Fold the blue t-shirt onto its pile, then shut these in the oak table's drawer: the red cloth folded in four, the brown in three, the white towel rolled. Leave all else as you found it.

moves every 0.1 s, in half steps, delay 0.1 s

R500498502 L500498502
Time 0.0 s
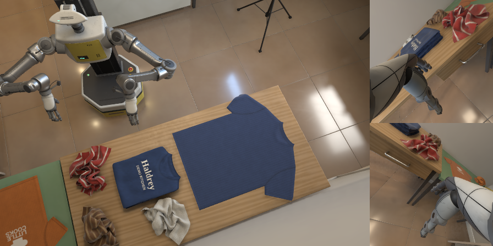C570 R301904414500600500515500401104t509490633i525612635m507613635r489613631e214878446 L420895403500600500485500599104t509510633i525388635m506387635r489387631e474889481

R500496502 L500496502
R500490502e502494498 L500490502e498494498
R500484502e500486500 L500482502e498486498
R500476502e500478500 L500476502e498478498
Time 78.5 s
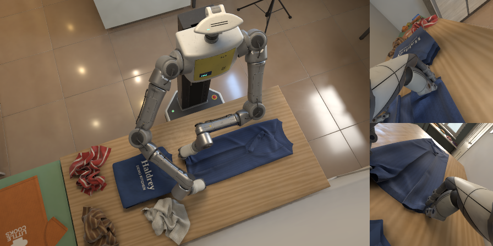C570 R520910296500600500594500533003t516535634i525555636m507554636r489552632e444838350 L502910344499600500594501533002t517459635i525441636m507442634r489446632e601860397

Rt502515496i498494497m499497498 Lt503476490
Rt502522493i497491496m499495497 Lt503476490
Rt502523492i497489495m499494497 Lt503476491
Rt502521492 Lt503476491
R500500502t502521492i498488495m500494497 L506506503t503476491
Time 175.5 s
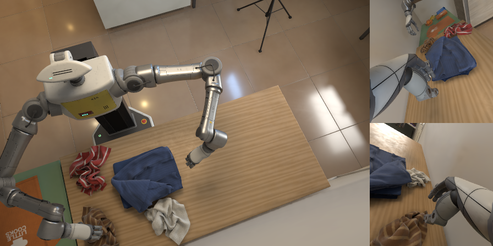C570 R389856240508600502598492482048t513519634i525583635m507583635r489584631e287818288 L514852324500600500582500557030t515472634i525426635m506426635r489425632e534793423

R528514515499480478500
R528514515499478478500
R528514515499478478500
R528516515501480478500
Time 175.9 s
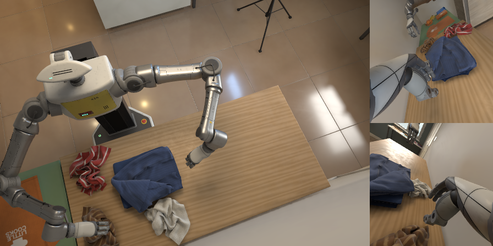C570 R398860244526596504596473501049t513518634i525583635m507584635r489584631e290827290 L514852324500600500582500557030t515472634i525426635m506426635r489425632e534793423

R528516515501480478500
R528516515499478478500
R531514514499478478500
R531516514501480478500
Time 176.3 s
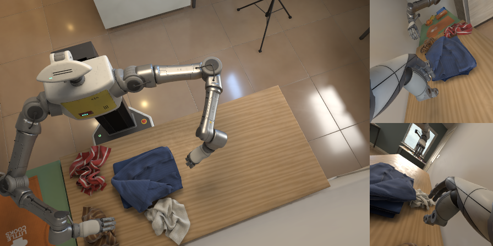C570 R404863246540591508590460514049t513518634i525583635m507584635r489584631e294834291 L514852324500600500582500557030t515472634i525426635m506426635r489425632e534793423

R531522514505478478500
R531528514507478479500
R532530516509478477500
R534532516511478477500
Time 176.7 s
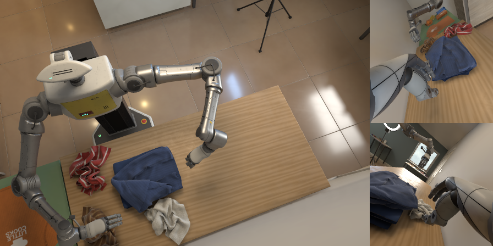C570 R412868250552583519579444527049t513518634i525583635m506584635r489584631e304842292 L514852324500600500582500557030t515472634i525426635m506426635r489425632e534793423

R534532516511478479500
R534530516511478479500
R534530516511478477500
R532528516509480479500
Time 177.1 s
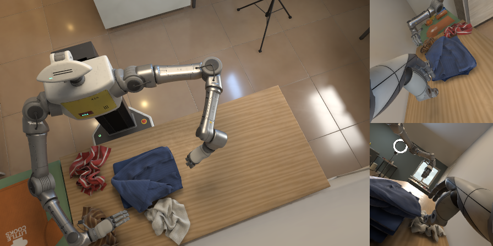C570 R421875253561570535562429534049t513518634i525583635m506584635r489584631e321847292 L514852324500600500582500557030t515472634i525426635m506426635r489425632e534793423

R521516511505486489500
R505504507
hold
hold
